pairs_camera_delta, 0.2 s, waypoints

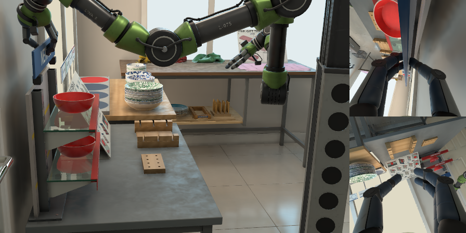R 249 -229 2001, -75 62 -25, 30 -3 -95, 26, tips 0 -22 146, 12 21 146, -12 21 146. L -385 -201 1325, 4 69 73, -99 11 -5, 0, tips 0 9 144, 12 -8 147, -12 -8 147. Base. Camera 591, 2 -96 -28

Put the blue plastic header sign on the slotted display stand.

R: position x=+0 y=+0 z=+0 grip=-1 thumb thumb_x=+0 thumb_y=+0 thumb_z=+0 index index_x=+0 index_y=+0 index_z=+0 middle middle_x=+0 middle_y=+0 middle_z=+1 | L: position x=-7 y=+9 z=+2 rotation rx=-0.1 ry=-0.3 rz=+0.2 thumb thumb_x=+0 thumb_y=-26 thumb_z=-16 index index_x=+0 index_y=+22 index_z=-12 middle middle_x=+0 middle_y=+22 middle_z=-12 | base forward=+0 left=+0 turn_left=+0.0
